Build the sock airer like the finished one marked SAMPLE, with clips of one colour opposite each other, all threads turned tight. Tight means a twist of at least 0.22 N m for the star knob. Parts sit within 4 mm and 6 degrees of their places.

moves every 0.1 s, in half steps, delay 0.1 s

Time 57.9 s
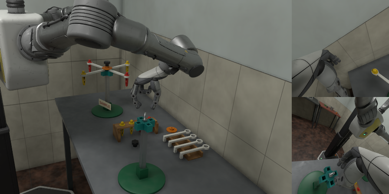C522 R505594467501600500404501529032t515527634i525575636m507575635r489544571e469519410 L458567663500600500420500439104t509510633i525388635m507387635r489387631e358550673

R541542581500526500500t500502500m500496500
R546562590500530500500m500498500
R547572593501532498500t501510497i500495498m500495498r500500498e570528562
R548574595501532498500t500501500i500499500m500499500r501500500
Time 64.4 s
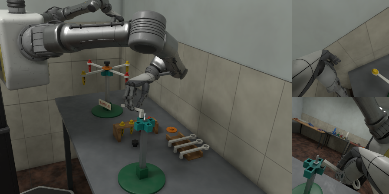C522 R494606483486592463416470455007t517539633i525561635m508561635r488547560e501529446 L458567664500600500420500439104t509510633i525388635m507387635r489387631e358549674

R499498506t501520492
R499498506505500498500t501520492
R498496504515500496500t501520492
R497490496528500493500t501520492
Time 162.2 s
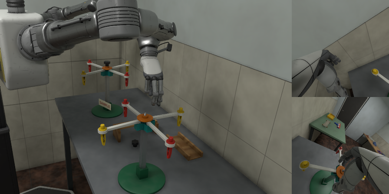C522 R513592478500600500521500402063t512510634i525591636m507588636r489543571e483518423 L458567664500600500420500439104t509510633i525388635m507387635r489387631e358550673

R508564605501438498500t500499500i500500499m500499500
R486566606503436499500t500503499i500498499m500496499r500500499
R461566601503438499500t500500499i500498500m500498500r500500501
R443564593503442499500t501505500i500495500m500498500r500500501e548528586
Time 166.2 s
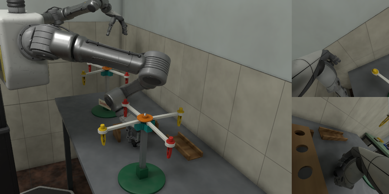C522 R496668520500600500590500457031t514524634i526572635m507571635r489543571e510564477 L458567664500600500420500439104t509510633i525388635m507387635r489387631e358550673

R499446497t501515497i499492498m500496498r500500497
R497418496t501516497i499492498m500495498
R499398493t501516497i499491498m500493498r500500497
R501386487499504502500t501518495i499490497m500492497r500500497
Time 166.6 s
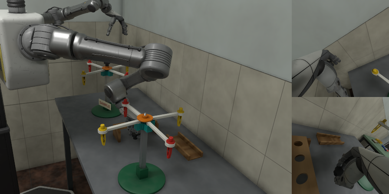C522 R496654520500600500590500457027t515527634i526571635m507571635r489543569e511557474 L458567664500600500420500439104t509510633i525388635m507387635r489387631e358550673

R502382481499506502500t501520495i498489497m499491497r500500497
R504380473501508503500t502523493i498488496m499490496r500500497
R505382465501510503500t502524493i498487496r500501497e476412429
R508386455502514505500t502524493m500490496r500501497e463414419
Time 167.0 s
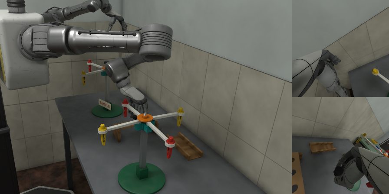C522 R497629515499600501588502452026t515528634i526570635m506570635r489544565e509539463 L458567664500600500420500439104t509510633i525388635m507387635r489387631e358550674

R508392446502518505500t502523493r500501497
R510396436504520506500t502523493
R512402426504522506500t502523493r500501498
R513412416506526507500t502523493
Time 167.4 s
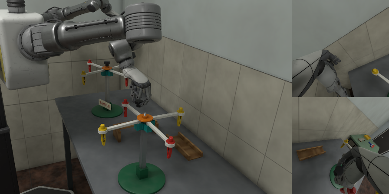C522 R499606503495600504581506441026t515528634i526570635m506570635r489545561e498522442 L458567664500600500420500439104t509510633i525388635m507387635r489387631e358550673

R515422407505528509500t502523493r500502499
R518430400505530509500t502523493
R518438396507532508500t501523493
R516450395508534506500t501523493
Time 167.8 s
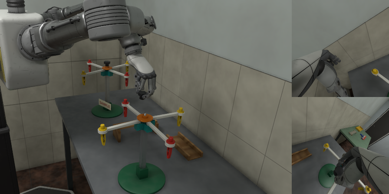C522 R502590483491599510566514426026t515528634i526570635m506570635r489547560e477517417 L458567664500600500420500439104t509510633i525388635m507387635r489387631e358550673

R515466403506530505500t501523493
R512494422505524504500t501523493e442510464
R508520444504518502500t501523493e465510479
R505534471502510501500t501523493e488504492
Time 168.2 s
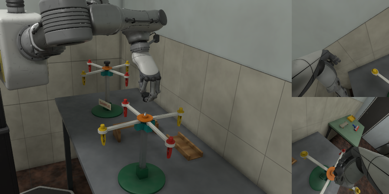C522 R505585464490598518548521415026t515528634i526570635m506570635r489547560e457518403 L458567663500600500420500439104t509510633i525388635m507387635r489387631e358550673

R499536488t501523493e502500501
R496524498t501523493
R496508500t501523493
Rt501523493
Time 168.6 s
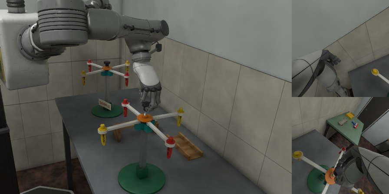C522 R506592461490598519546521414026t515528634i526570635m506570635r489547560e455519402 L458567664500600500420500439104t509510633i525388635m507387635r489387631e359550673

Rt501523493
Rt501523493
Rt501523493
Rt501523493
Rt501523493
R497498501t501523493
Rt501523493
Rt501523493
Rt501523493
Rt501523493
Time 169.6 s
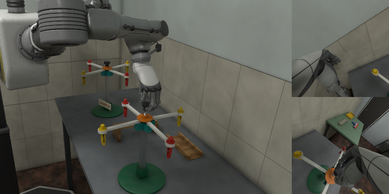C522 R506592461490598519546521414026t515528634i526570635m506570635r489547560e455519402 L458567663500600500420500439104t509510633i525388635m507387635r489387631e358550673

R496496500t501523493
R493500501503500495500t501523493
R490508502507500486500t501523493
R490512502507500486500t501523493
R493510501t501523493
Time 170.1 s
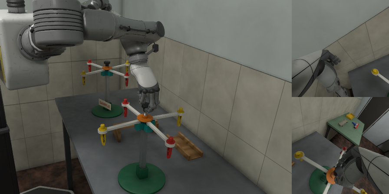C522 R505594462497598522548521415026t515528634i526570635m506570635r489547560e451519400 L458567663500600500420500439104t509510633i525388635m507387635r489387631e358550673

R494506504499500497500t501523493
R495502506496500498500t501523493
R494502508491500496500t501523493
R491502509485500491500t501523493
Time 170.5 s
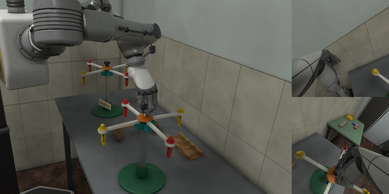C522 R505595463499598520548518414026t515528634i526570635m506570635r489547560e452519401 L458567664500600500420500439104t509510633i525388635m507387635r489387631e359550673

R492502507479500488500t501523493
R495502506479500488500t501523493
R496502503484500492500t501523493
R497500501491500496500t501523493
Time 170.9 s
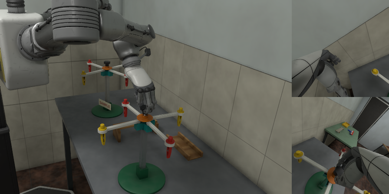C522 R504596464506600506549502413026t515528634i526570635m506570635r489547560e461518406 L458567664500600500420500439104t509510633i525388635m507387635r489387631e359550673

Rt500523493
R496498498t500523493
Rt500523493
Rt500523493
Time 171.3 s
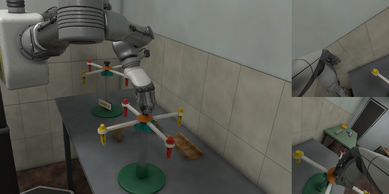C522 R504596463508600504549500413026t515528634i526570635m506570635r489547560e463518407 L458567663500600500420500439104t509510633i525388635m507387635r489387631e358550673

Rt500523493
R497498501500524500500t500523493
R497498501500566500500t500523493
R498498504501598498500t500524493
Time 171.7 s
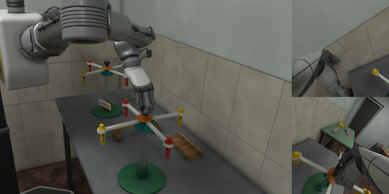C522 R504596463508600503536500407026t515528634i526570635m506570635r489547560e465518408 L458567663500600500420500439104t509510633i525388635m507387635r489387631e358550673

R498498504501612498500t500523493
R496498503500618500500t500523493
R496498503500620500500t500524493
R497498501500620500500t500524493m500491497
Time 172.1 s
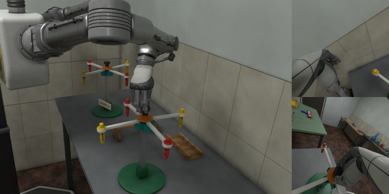C522 R504596464509600496455500411026t515528634i526570635m506570635r489547560e478519417 L459567664500600500420500439104t509510633i525388635m507387635r489387631e359550673

R499498502500618500500t500524493
R499498502500618500500t500524493
R499498502501620498500t500523493i497486496
R500496500501620498500t500523493
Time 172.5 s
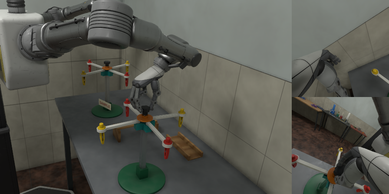C522 R504597464502599490402500479026t515528634i526570635m507570635r489547560e479521417 L458567663500600500420500439104t509510633i525388635m507387635r489387631e358550673

R501496498500618500500t500523493
R501498498503620499500t500524493e440492459
R501498498501620498500t500524493
R499496497501620498500t500524493e415492451
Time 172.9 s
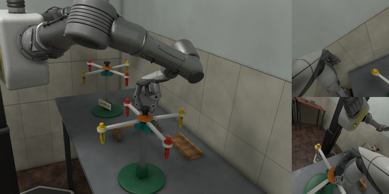C522 R505597464493599492429501571026t515528634i525570635m507570635r489547560e464519407 L458567663500600500420500439104t509510633i525388635m507387635r489387631e358550673

R500498496501618498500t500524493
R500498496504618497500t500524493
R498498495501620498500t500524493e393482465
R495498496501616498500t500512497i499493498m500495498
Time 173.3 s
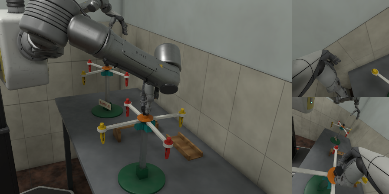C522 R505597464489599499499501600026t515528634i525570635m507570635r489547560e449516400 L458567663500600500420500439104t509510633i525388635m507387635r489387631e358550673

R497498496502606496500t500501500i500499500m500499500
R496496498501578498500t500499500i500501500m500501500
R496496498501536498500
R497498501500488496500i500501500m500501500
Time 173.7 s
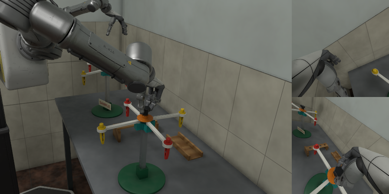C522 R505596464491599505560501580030t514525634i526572636m507571635r489547560e432509398 L458567664500600500420500439104t509510633i525388635m507387635r489387631e359550673

R497498501499440493500t500500499i500501500m500501500e529540489
R496498500497408492500t499496500i500505500m500506500
R496498500498396490500t499494500i500507500m500508500r500498505
R495498502500392491500t499497500m500506500e581526516
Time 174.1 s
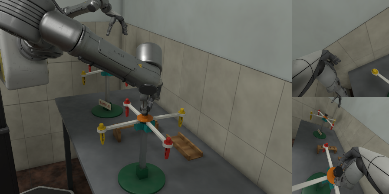C522 R505596463495600501516500599036t514523634i526575636m507575635r489547560e436514397 L458567663500600500420500439104t509510633i525388635m507387635r489387631e359550673

R495498502501390494500r500499506
R497498501500390496500t500501500r500499506
R497498501501390498500r500499505
R496498500500390500500
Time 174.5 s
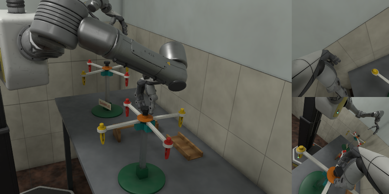C522 R505596464501600501432500573042t514521634i526580636m507579635r489544570e458518404 L458567663500600500420500439104t509510633i525388635m507387635r489387631e358550673

R496498500497390501500r500499502
R497498501497390501500
R496498503497390501500
R496498500497388501500
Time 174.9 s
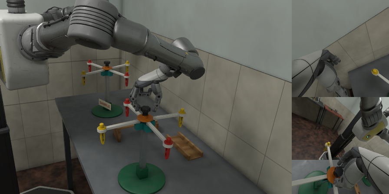C522 R505596464501600501401500510042t514521634i526580636m507579635r489543571e469520410 L458567663500600500420500439104t509510633i525388635m507387635r489387631e358550673

R496498500497390501500
R497498501498390499500
R497498501498390499500e522492524
R496498500498390499500
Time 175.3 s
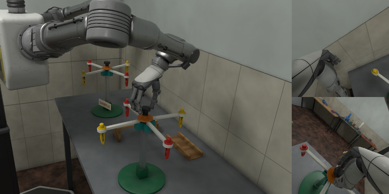C522 R505597464500600501425501434042t514521634i526580636m507579635r489543572e478520417 L458567664500600500420500439104t509510633i525388635m507387635r489387631e358550673

R497496501498390499500
R496498498498390499500
R496498498499390497500
R496498500499396497500t500503500i500496500m500497500
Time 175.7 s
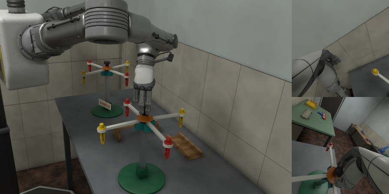C522 R505596464499600501498501400042t514521634i526580636m507579635r489543572e476519416 L458567664500600500420500439104t509510633i525388635m507387635r489387631e358550673

R496498500498406499500t501504500i500494500m500495500
R497498501498430499500t501504500i500494500
R498496499501466498500t501504500i500494500m500495500
R498498499501516498500i500494500m500495500
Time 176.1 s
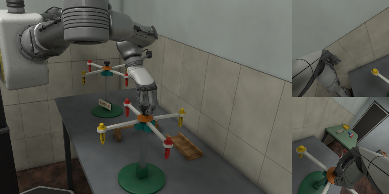C522 R504596464500600499555500417032t514525634i526573636m507575635r489543572e466518409 L458567663500600500420500439104t509510633i525388635m507387635r489387631e358550673

R498500499500566500500t501503500i500496499m500495500
R499500502500600500500t500499500i500500499m500495500
R499500502500614500500t501509498i499494498m500497498r500500499
R497500501500618500500t502520495i498489498m500494497r500500497
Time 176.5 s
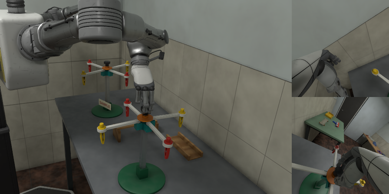C522 R505596464500600500506500400030t514525634i526571635m507570636r489543571e473518414 L459567664500600500420500439104t509510633i525388635m507387635r489387631e359550673

R495498497499618502500t503528492i498487497m499490495
R495498497499618502500t502525493m499488496r500500497
R496498498500620500500t502525492i498488496m499486495r500500497
R497498501500618500500t502524492r500500497
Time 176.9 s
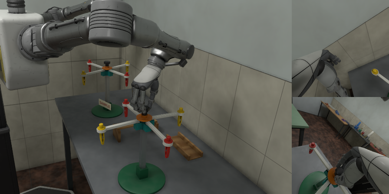C522 R504596464500600500426500433024t515529634i526568635m506571635r489543568e479520418 L458567663500600500420500439104t509510633i525388635m507387635r489387631e358550673

R497498501501618498500t502524492r500500497
R498498499501618498500t502524492r500501497
R498498499503618499500t501524492r500501497
R496498498503618499500t501524492r500501497e436496457
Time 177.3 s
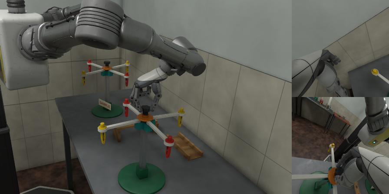C522 R505597464500600499401500514024t515529634i526568635m506571635r489544564e473520413 L458567663500600500420500439104t509510633i525388635m507387635r489387631e358550673

R496498498501618498500t501524492r500501498
R497498501503618499500t501524492
R496498498501618498500t501524492m500486494r500502499e402494454
R496498498502620496500t501524492
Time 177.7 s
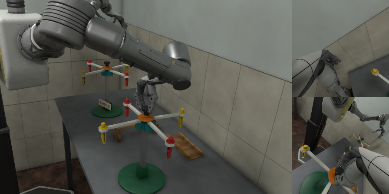C522 R505597464499600499449500586024t515529634i526568635m506571635r489545561e457518403 L458567663500600500420500439104t509510633i525388635m507387635r489387631e358550673

R496498500502618496500t501524492
R496498498501618498500t501524492e406470485
R496498498501618498500t501524492
R497498501502592496500t500512497i499494499m500493498
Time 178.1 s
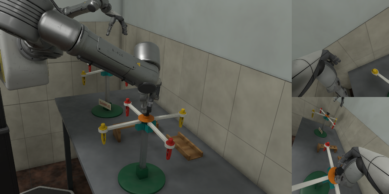C522 R505597463498600499535501594024t515529634i526567635m506571635r489547561e435514397 L458567663500600500420500439104t509510633i525388635m507387635r489387631e358550673

R496498503502548496500t500501500i500500501m500500501
R497498501499516497500t500499500i500501500m500501500
hold
R496498498501500498500i500501499m500501499
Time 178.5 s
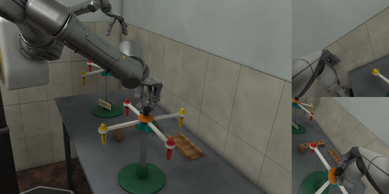C522 R505597464499600500563501577028t515527634i526569636m506573636r489547561e429505400 L458567664500600500420500439104t509510633i525388635m507387635r489387631e359550673

Rt500500499i500502500
Rt499496500i500506500m500505500
Rt499493500i499511500m500507500r500498505
Rt499495500i500508500m500505500r500497507
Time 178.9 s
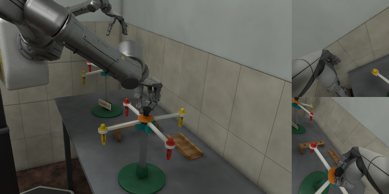C522 R505596464500600500563500577034t514524634i526573635m506576635r489546561e429505400 L458567663500600500420500439104t509510633i525388635m507387635r489387631e359550673

Rt500499500i500504500r500497507
Rr500499505
Rr500500504
hold
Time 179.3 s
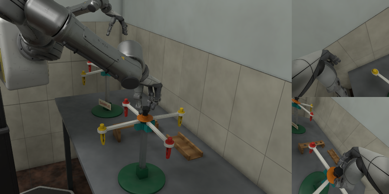C522 R505597464500600500563500577041t514522634i526579635m506580635r489543569e429505400 L458567663500600500420500439104t509510633i525388635m507387635r489387631e359550673

R498498499500478500500
R498500499500436500500
R498500499500406500500e552568483
R500498500500392500500
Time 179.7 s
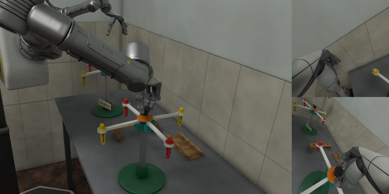C522 R504597464500600500537500593041t514522634i526579635m506580635r489543571e431511398 L458567664500600500420500439104t509510633i525388635m507387635r489387631e359550673

R499498502500388500500
R498498504500388500500
R496496503497388501500
R496496500497388501500
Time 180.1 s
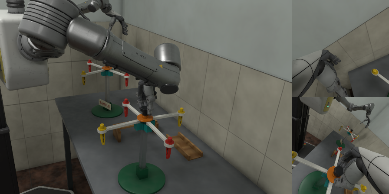C522 R505597464501600501456500590041t514522634i526579635m506580635r489543571e448518400 L459567663500600500420500439104t509510633i525388635m507387635r489387631e359550673

R496498500497386501500
R497500501497388501500
R497498501497386501500
R497498501497386501500
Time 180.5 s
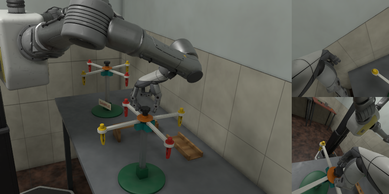C522 R505597464501600501404500527041t514522634i526579635m506580635r489543571e467519409 L458567663500600500420500439104t509510633i525388635m507387635r489387631e358550673

R497498501497388501500
R496498500498388499500
R496498500498386499500e530494530
R496498500496386498500
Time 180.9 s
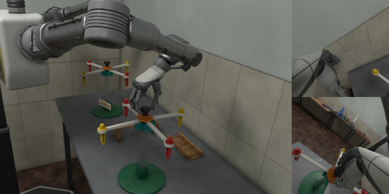C522 R505597464500600502416501445041t514522634i526579635m506580635r489543571e477521416 L458567664500600500420500439104t509510633i525388635m507387635r489387631e358550673

R497496501496388498500
R497498501498388499500
R497498501498386499500
R496498500499386497500
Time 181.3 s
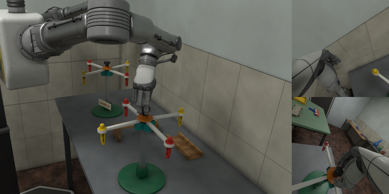C522 R505597464500600501486500401041t514522634i526579635m506580635r489543571e477519417 L458567664500600500420500439104t509510633i525388635m507387635r489387631e358550673

R496498500501392498500t500502500i500497500m501497500
R496498498500402500500t501504500i500495500m501495500e434504452
R496498498498428499500i500495500m500495500
R497498501501466498500t500503500i500495500m500495500
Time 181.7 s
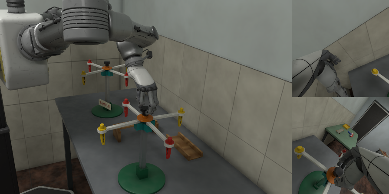C522 R504597464499600500558500419035t514525634i526576635m507576635r489543571e466518408 L458567663500600500420500439104t509510633i525388635m507387635r489387631e358550673

R499498502501514498500t500503500i500495500m500495500
R499498502501564498500i500495500m500495500
R499500502500594500500t500498500i499500500m500495500
R499500502500608500500t500505499i499498499m500497499
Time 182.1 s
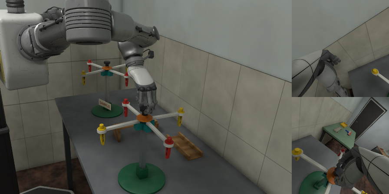C522 R505596464500600500538500408029t514526634i526571636m507571636r489543571e467519409 L458567664500600500420500439104t509510633i525388635m507387635r489387631e359550673

R498498499500612500500t501516497i499493498m499494497r500500497
R495498497500614500500t503526493i499489497m499490495
R495498497500614500500t502525493i499490497m499488495r500500497
R496498498499614502500t502525493i498489497m500486495r500500497
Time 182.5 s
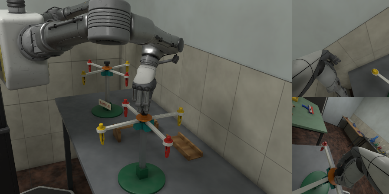C522 R505597464501600500457501410025t515528634i525568635m507572635r489543568e478519417 L458567663500600500420500439104t509510633i525388635m507387635r489387631e358550673

R497498501499612502500t502524493r500500497
R497498501500612500500t502524493m499485494r500500497
R498498499500614500500t502524493m499485494r500501497
R498498499501614498500t502524493r500501497
